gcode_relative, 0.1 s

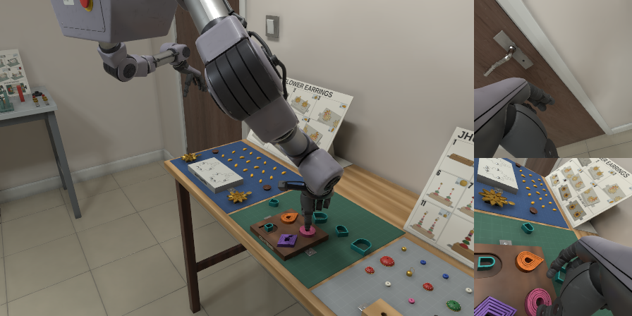R 204 -442 56, -1 1 -100, 84 54 0, 24, tips 15 20 124, 23 73 125, 5 43 74, -11 40 66, -27 38 59. L 593 424 158, 0 0 -100, -100 0 0, 96, tips 15 12 123, 26 -105 124, 5 -106 125, -16 -106 122, -40 -102 103. Base. Camera -482 -837 614, 66 61 -44, 67 -74 -3

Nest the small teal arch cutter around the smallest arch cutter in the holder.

T1 G91 G1 X6.3 Y15.2 Z3.2 A0.0 B-0.1 C-3.1 S18.8
T1 M100 (thumb) 0.0 1.3 0.0
T1 M100 (index) 0.3 -1.8 0.0
